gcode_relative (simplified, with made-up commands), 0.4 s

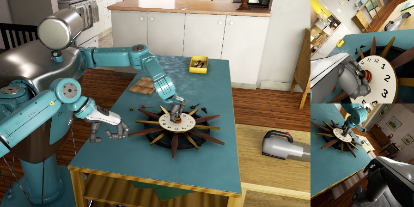R 500 -263 163, 0 0 -100, 91 42 0, 28, tips 16 17 107, 17 77 107, 6 44 74. L 665 99 56, 0 0 -100, -28 -96 0, 12, tips 17 -27 106, 17 -65 107, 7 -43 69. Base. Camera 772 -893 655, -18 87 -47, 98 21 1

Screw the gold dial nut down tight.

T1 G91 G1 X0.0 Y0.0 Z0.0 A0.0 B0.0 C0.0 S28.6
T2 G91 G1 X1.2 Y1.2 Z-0.4 A-0.2 B0.5 C-30.9 S9.3
T2 M100 (index) 0.1 1.4 0.3
T2 M100 (middle) 0.0 -1.1 -2.1
